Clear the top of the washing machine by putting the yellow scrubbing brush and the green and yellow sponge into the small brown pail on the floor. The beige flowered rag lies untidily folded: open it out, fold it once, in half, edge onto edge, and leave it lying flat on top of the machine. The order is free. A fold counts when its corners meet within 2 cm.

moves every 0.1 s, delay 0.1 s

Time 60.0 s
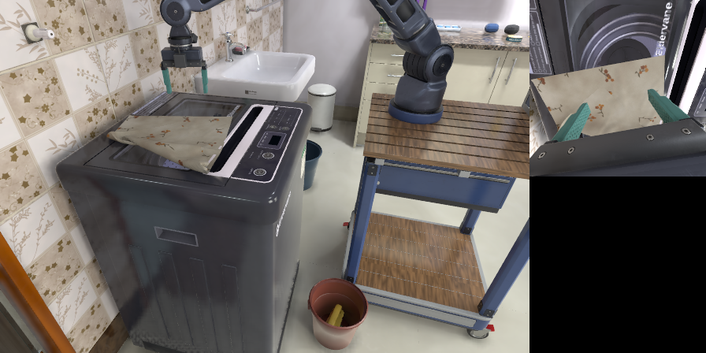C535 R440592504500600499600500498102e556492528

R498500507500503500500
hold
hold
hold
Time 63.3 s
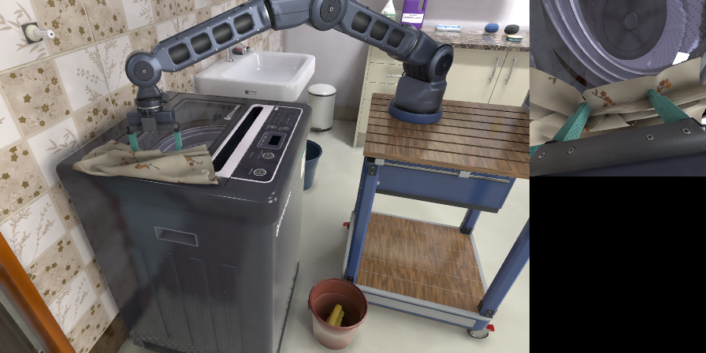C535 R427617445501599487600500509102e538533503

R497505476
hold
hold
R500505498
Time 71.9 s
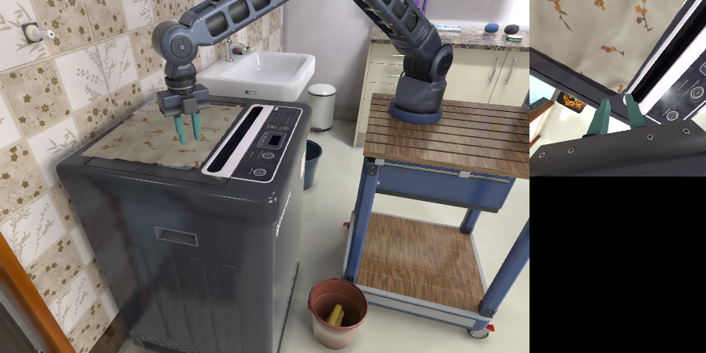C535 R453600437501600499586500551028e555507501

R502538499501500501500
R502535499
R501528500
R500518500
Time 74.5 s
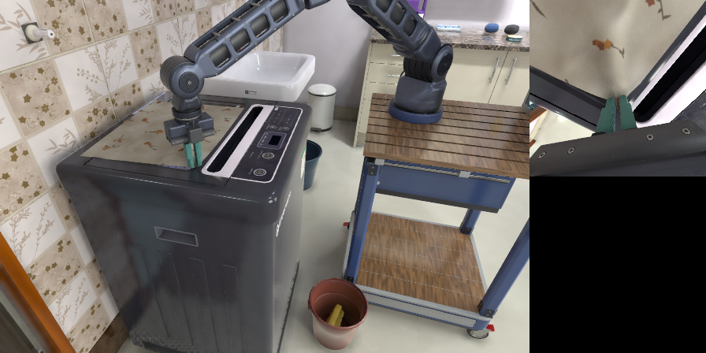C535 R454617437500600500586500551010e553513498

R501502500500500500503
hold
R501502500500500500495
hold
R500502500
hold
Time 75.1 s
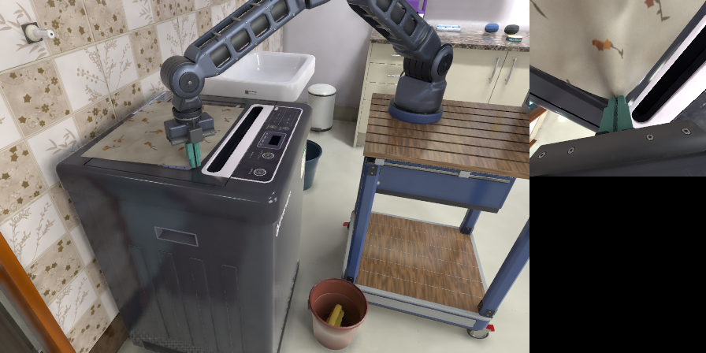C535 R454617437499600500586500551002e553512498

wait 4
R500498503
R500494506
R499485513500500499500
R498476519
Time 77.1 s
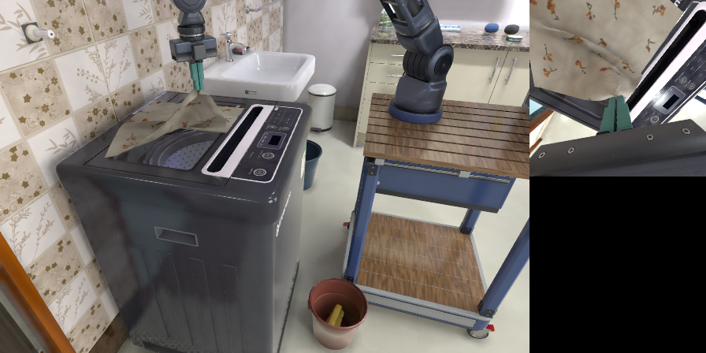C535 R455578479500600500586500551002e566484524

R515512547e512482526
R519524547e512484525
R520535548e509487523
R522540547e508489519
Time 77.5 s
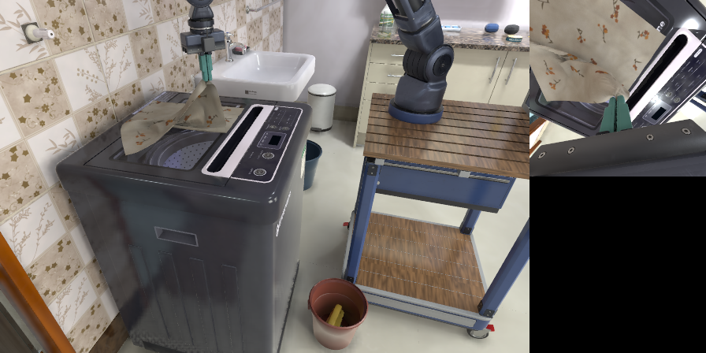C535 R459580494500600500586500551002e571478532

R521543546e505493517
R520543546e502495516
R518543542e499498514
R516541538e497500512
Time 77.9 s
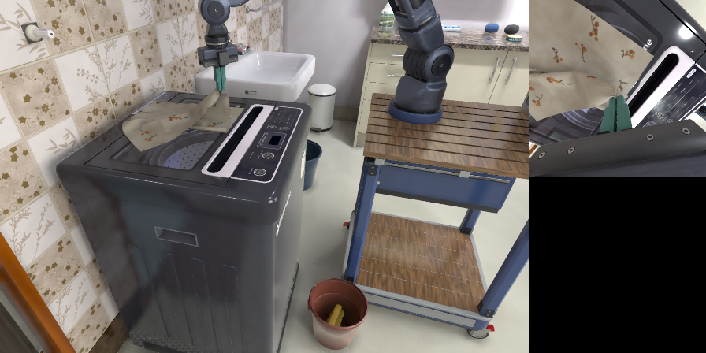C535 R466593510500600500586500552002e573475538

R515537532e496501510
R513534528e495502509
R512530523e495502507
R510525518e495503506
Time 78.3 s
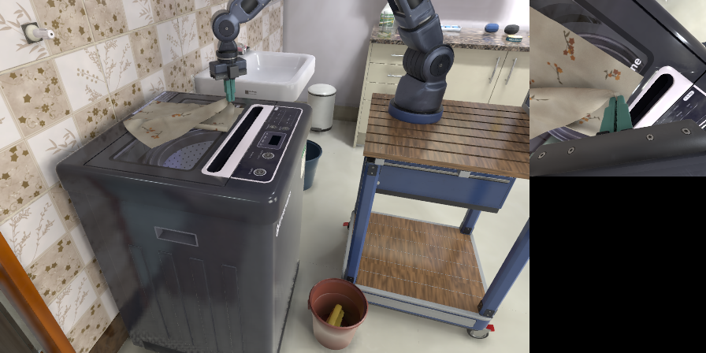C535 R472607522500600500586500551002e572475542

R507518514e496502504
R505512510499500500500e497502503
Re499501501
hold
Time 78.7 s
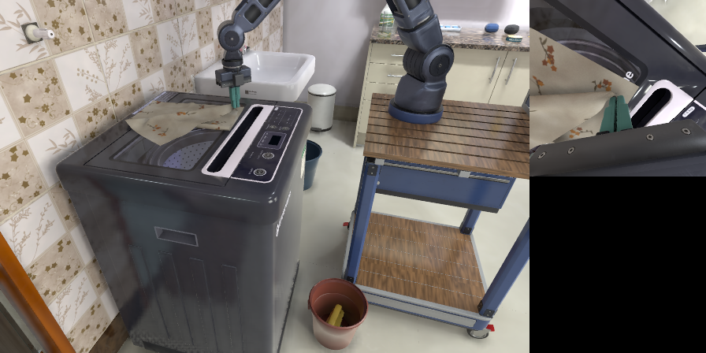C535 R475614527500600500586500552002e570476544

R500500500
hold
hold
R500500500500500500523
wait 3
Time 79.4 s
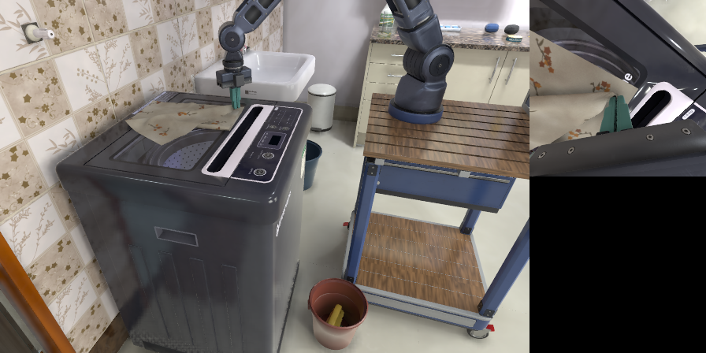C535 R475614527500600499586500552002e570476544

hold
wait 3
R500498500
R500494500
R499486498
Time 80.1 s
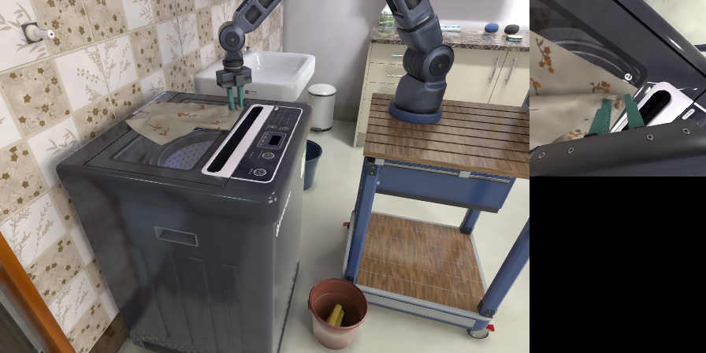C535 R475614527500600499586500552025e570476544

R497478496501501500500
R492471490501502500500
R485468481501504501500
R475467471500507501500
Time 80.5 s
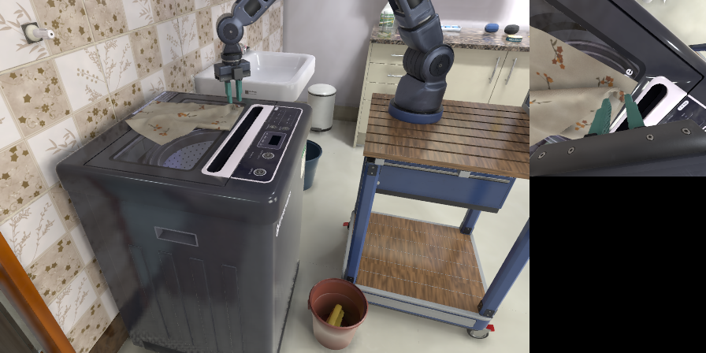C535 R473607526500600500586500551025e572474543

R467469460500509501500
R461472453500511500500
R459475450500511500500
R457478449500512500500
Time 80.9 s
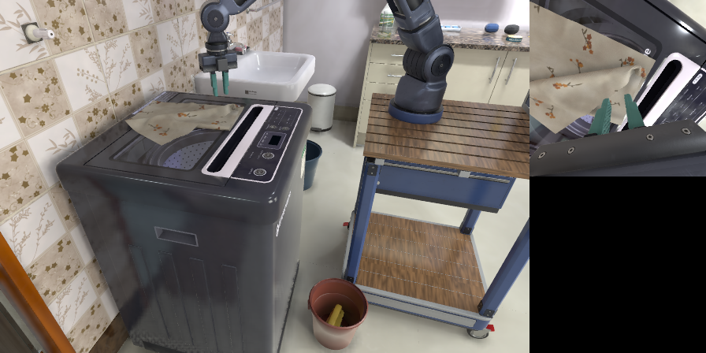C535 R462597513500600500591500541025e571477538

R457483449500512500500
R456490448500512500500
R456498447500512500500
R455505447500512500500
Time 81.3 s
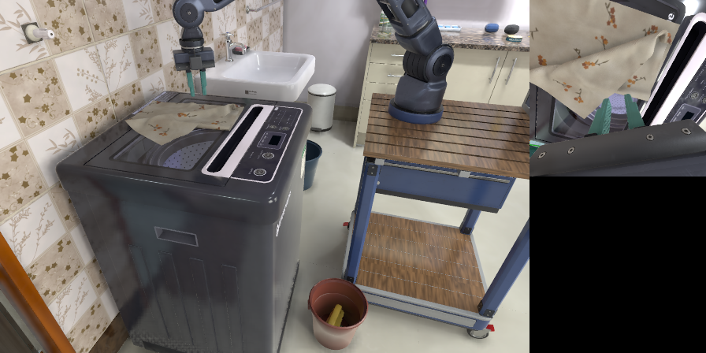C535 R447591496500600501596500528025e562486528

R455510446500512501500
R457513449500512501500
R461512453499511501500
R468511462499509500500
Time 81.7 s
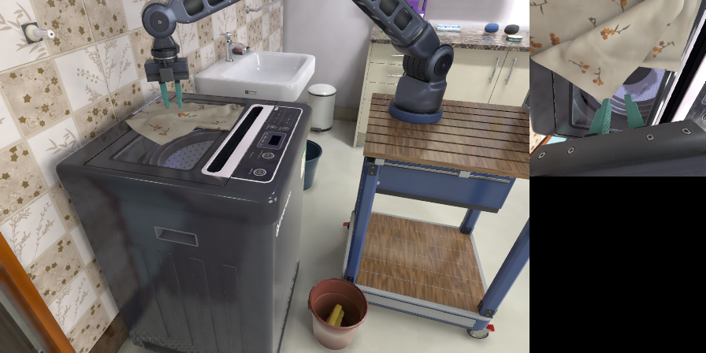C535 R432594478500600501599500514025e549504517

R477507473499506500500
R486505483500504500500
R493502492
R497500497500501501500
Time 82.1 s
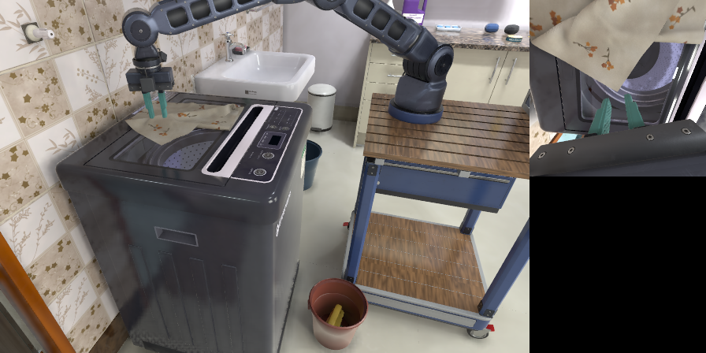C535 R425597469500600500600500507025e541519512

hold
hold
hold
R500505500
R500511501
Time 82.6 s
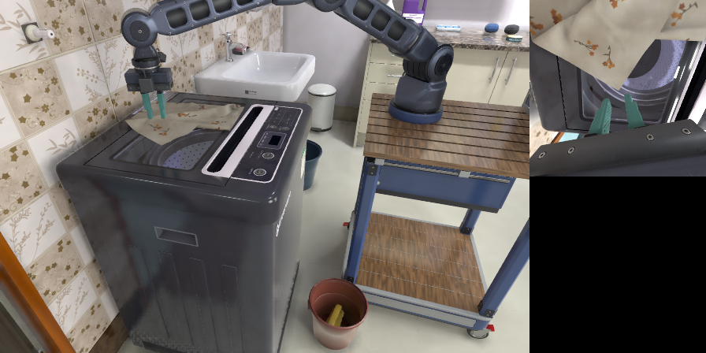C535 R424597469500600500600500506025e541520511

R499521501
R498529502
R498536502
R498539502500501500500
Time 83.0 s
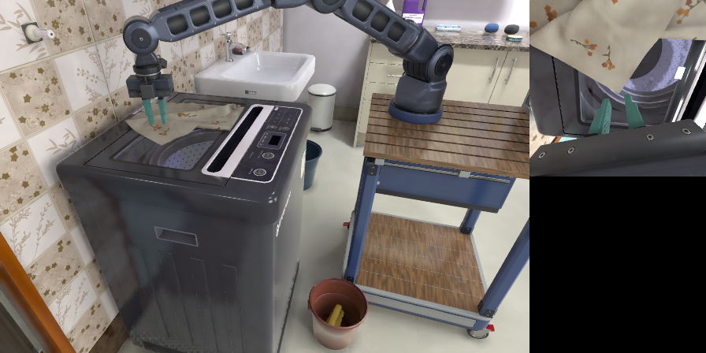C535 R424602469500600500600500506025e540522511

R499535502
R499529501
R500518501
R500511500
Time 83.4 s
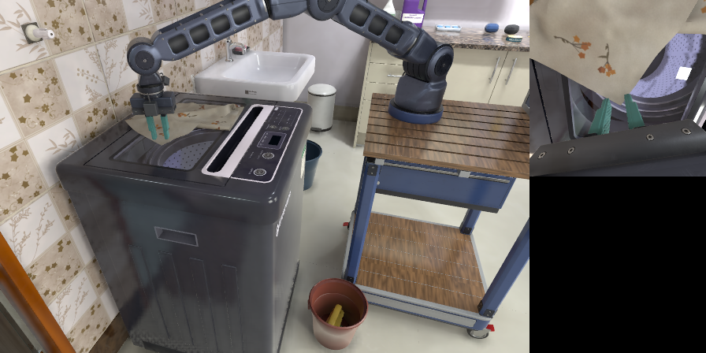C535 R423615470500600500600500505025e538526510

hold
hold
R500502500500500500495
hold
hold
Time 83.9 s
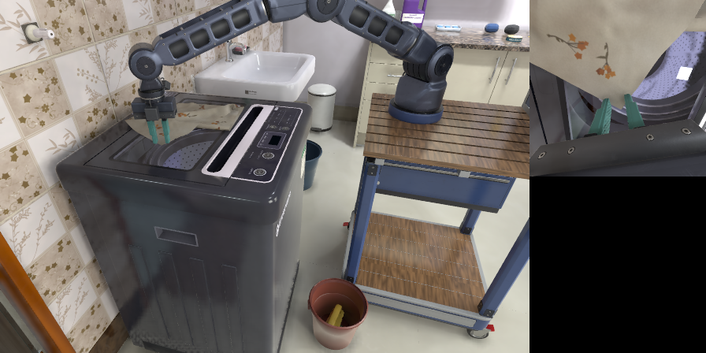C535 R423617470500600500600500505025e538526510

hold
hold
hold
R500502500500500500495
hold
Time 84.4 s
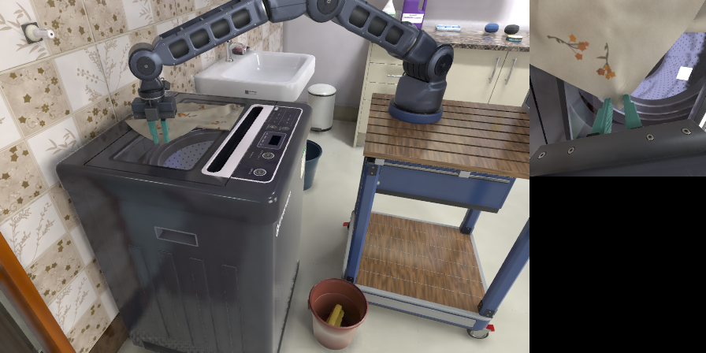C535 R423617470500600500600500505015e538526510

R500502500500500500495
hold
R500502500500500500497
hold
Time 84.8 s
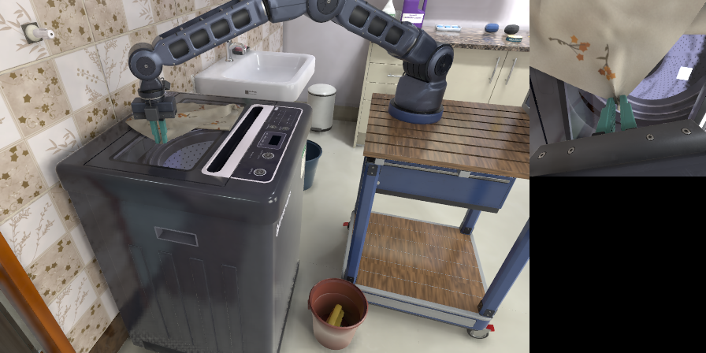C535 R423617470500600500600500505004e538526510

R501502500500500500495
hold
hold
R500502500
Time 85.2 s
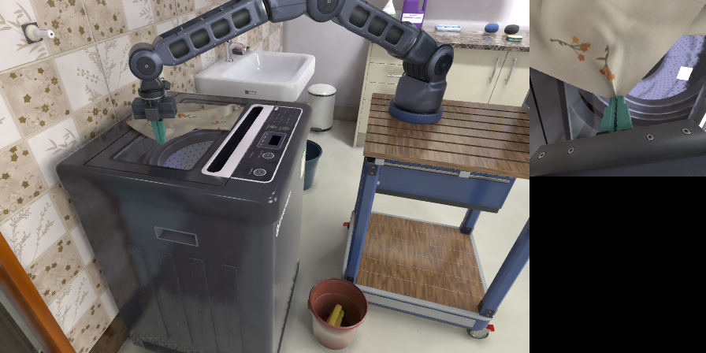C535 R423617470500600500600500505002e538526510

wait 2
R500499502
R498495506
R496487512499500500500
R494478518
R492469526498498502500
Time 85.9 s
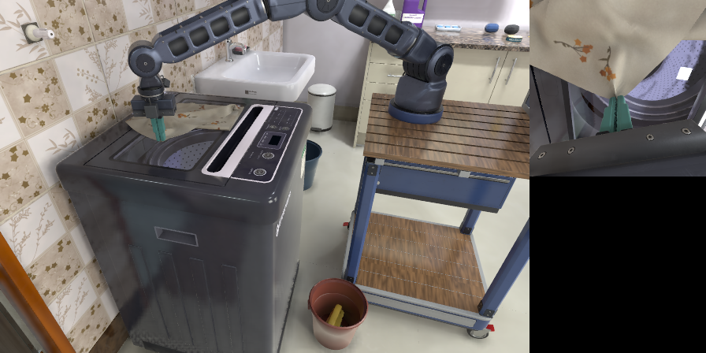C535 R423615472500600500600500505002e538526511

R489463533497497503500
R487459540496495506500
R485456542495494508500
R485455545494492510500
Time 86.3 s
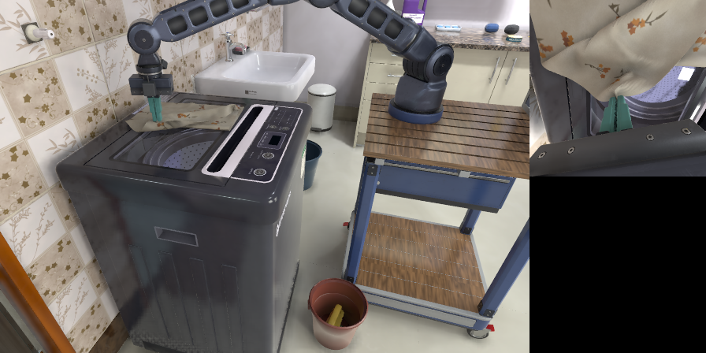C535 R419603483495600496599505509002e539518518

R485455545493492511500
R485458547493491512500
R484463547493491512500
R484476547494491513500
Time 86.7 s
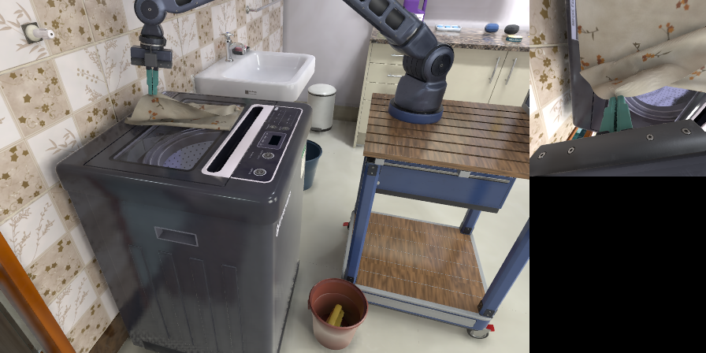C535 R414588498483598488597519518002e543506530

R484491547494492513500
R485510546494492514500
R484525547494492514500
R485535547494491515500
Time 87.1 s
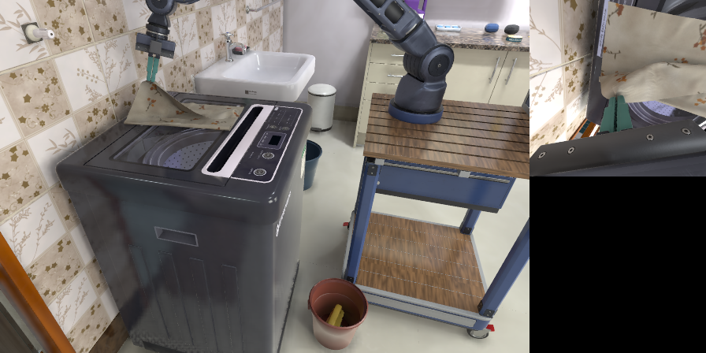C535 R409586514471593479590534525002e546499543

R485540547494491515500
R486539545495492514500
R486538542496494511500e488515553
R488534538497496508500e488518546
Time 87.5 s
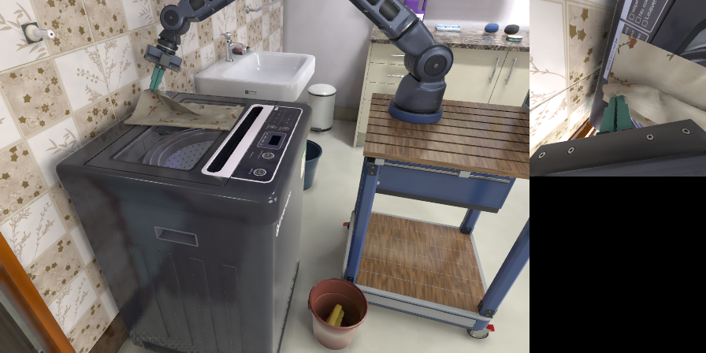C535 R404599530458586470581550531002e544499560

R489530535498497505500e488518539
R491526529e490517527
R492520523499499502500e491515519
R495515516
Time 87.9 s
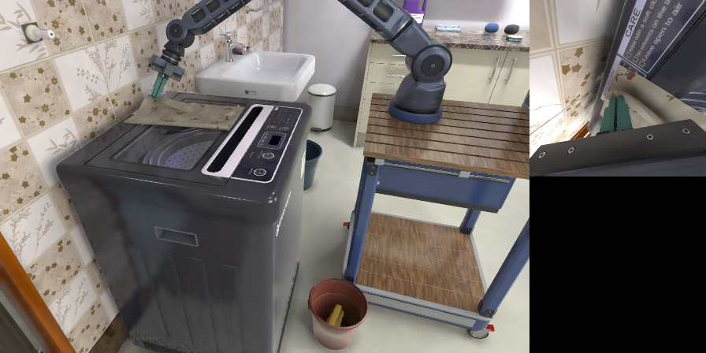C535 R401609541454582467576556533002e540505573

R497510511
R498505505
hold
hold
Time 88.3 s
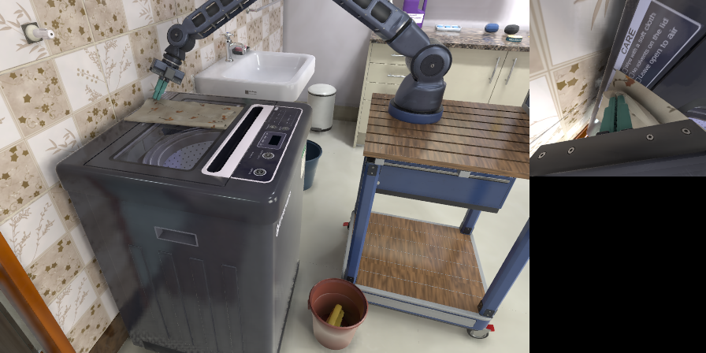C535 R399612545454582466576556532002e538508577

hold
R500500500500500500518
hold
hold
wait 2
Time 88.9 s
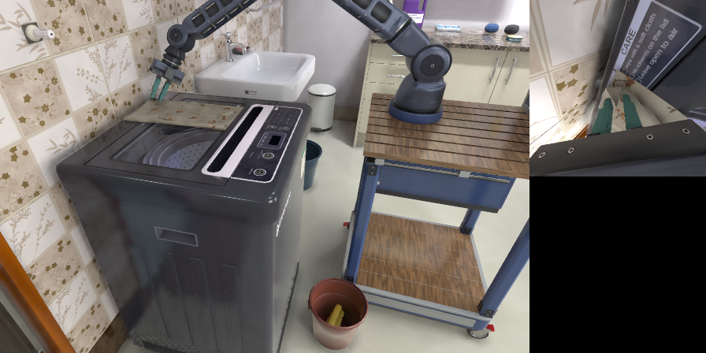C535 R399613545454582466576556532020e538509577

hold
R501499500500500500506
R503496497501501498500
R505492493502503495512
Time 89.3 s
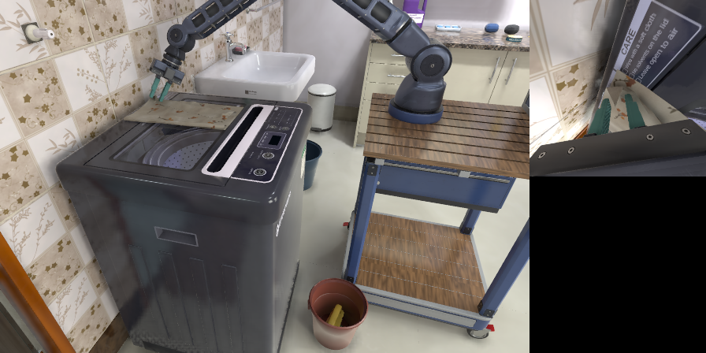C535 R399612545454582466576556532026e538509577

R510485486504506490500
R516478480506509486518
R523471471507514482500
R529469464508518479518
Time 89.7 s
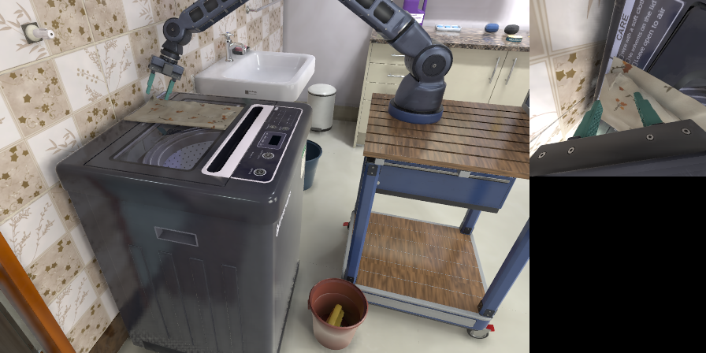C535 R403607540461588473584546529056e539505568

R533472458508522478500
R535475455508524479519
R537480453508526481500
R537481452507526482507
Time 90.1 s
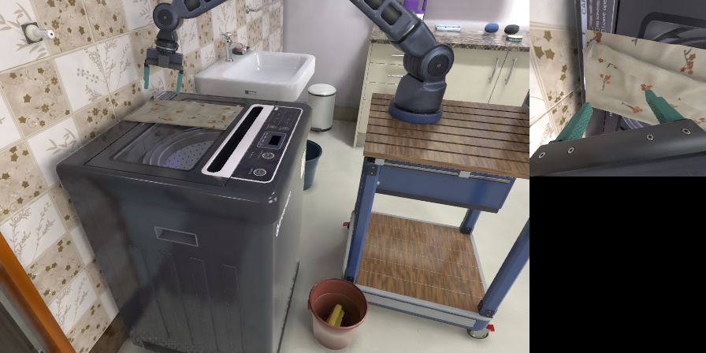C535 R414598526479597488597522509093e543501546

R535484455507525484500
R530486461506521486500
R523490471504516490500
R515493481503511493500
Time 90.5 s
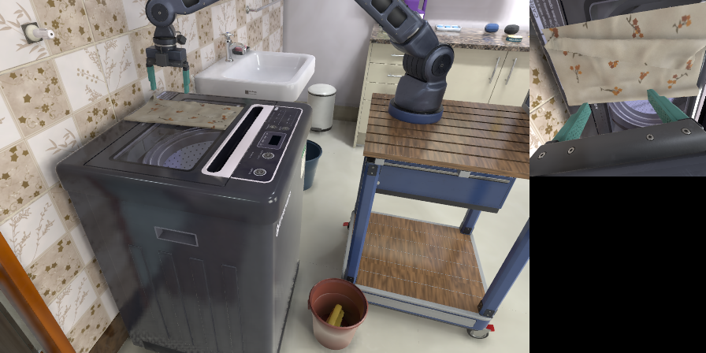C535 R425593512495600499598504482100e547501530

R508496490
hold
R501500499
hold
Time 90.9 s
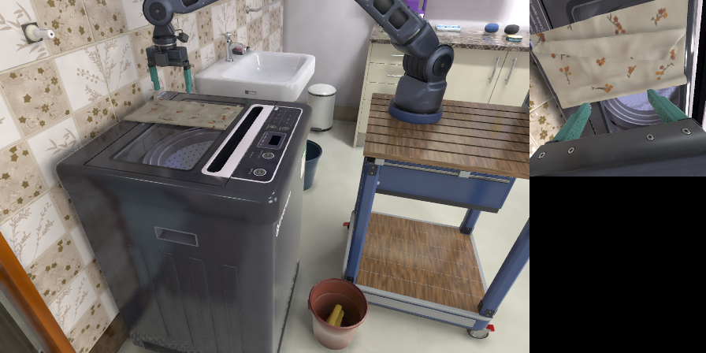C535 R428592508500600501597500475100e548502526

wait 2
R500505500
R500512500
R500525500
R500535500
R500543500499500500500
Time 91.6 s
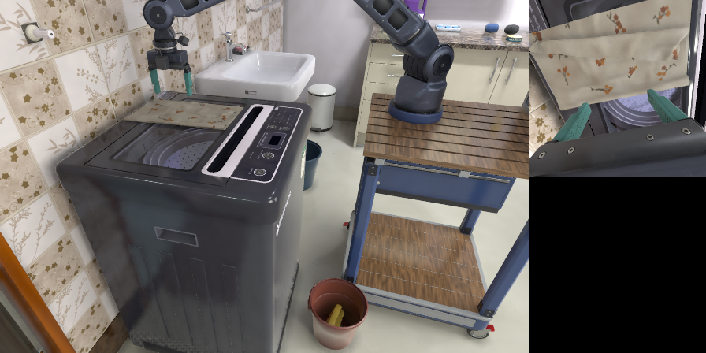C535 R428595508500600501597500475100e547503526

R500544500
R500540500
R501533499
R500524499
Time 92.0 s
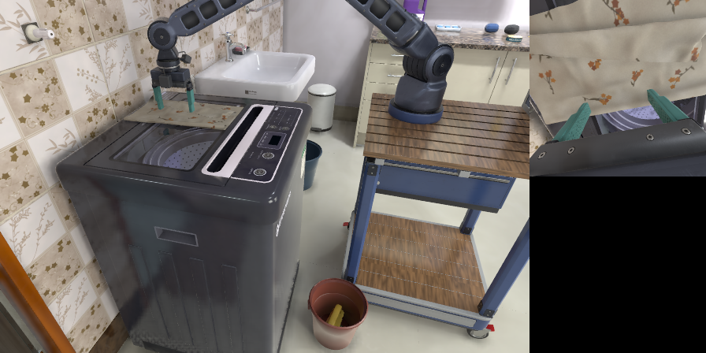C535 R428610508500600500597500475100e544507525

R500518501
R502513506
R504508513
R507504523
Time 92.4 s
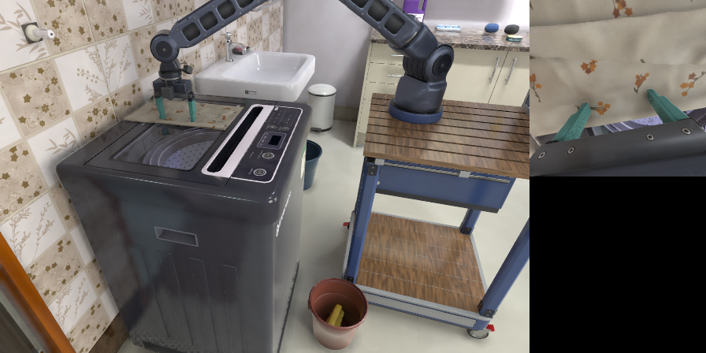C535 R428617508500600500597500475100e542510525

R509504533
R511504542
R513504549
R514504552
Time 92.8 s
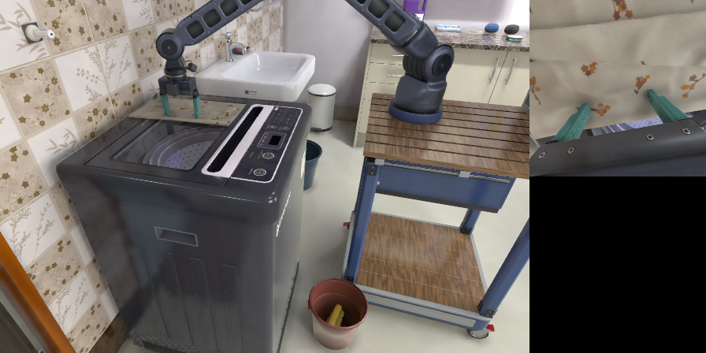C535 R430617517500600499597500475100e544506529

R515504553
R515504554
R515504554
R514504554
